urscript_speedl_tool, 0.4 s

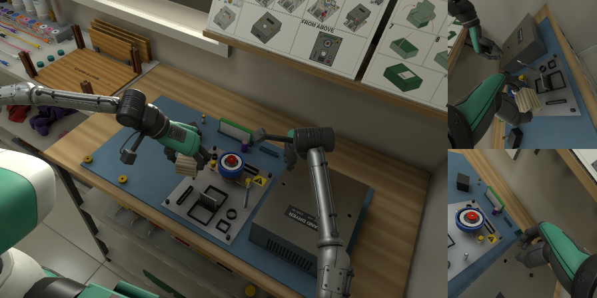R 190 642 530, 1 100 0, 17 0 99, 11, tips 15 34 124, 24 60 125, 6 60 126, -10 41 66, -21 39 59. L -70 663 542, 4 97 25, -98 -1 17, 51, tips 14 -14 124, 24 -80 125, 6 -80 125, -10 -43 56, -22 -42 51. Base. Camera 811, 3 75 66, 100 -4 0

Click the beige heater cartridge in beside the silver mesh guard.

speedl(in_tool([0.000, 0.000, 0.000, 0.00, 0.00, 0.00]), a=5) # right
rq_move(228) # right
set_thumb([0.000, 0.000, 0.000]) # right
set_index([0.000, 0.000, 0.000]) # right
set_middle([0.000, 0.000, 0.000]) # right
set_ring([0.000, 0.000, 0.000]) # right
set_little([0.000, 0.000, 0.000]) # right
speedl(in_tool([0.025, -0.130, 0.036, 0.18, 0.02, 0.65]), a=5) # left
rq_move(157) # left
set_thumb([0.000, 0.000, 0.000]) # left
set_index([0.000, 0.000, 0.000]) # left
set_middle([0.000, 0.000, 0.000]) # left
set_ring([0.000, 0.000, 0.000]) # left
set_little([0.000, 0.000, 0.000]) # left
set_base([0.000, 0.000, 0.000])
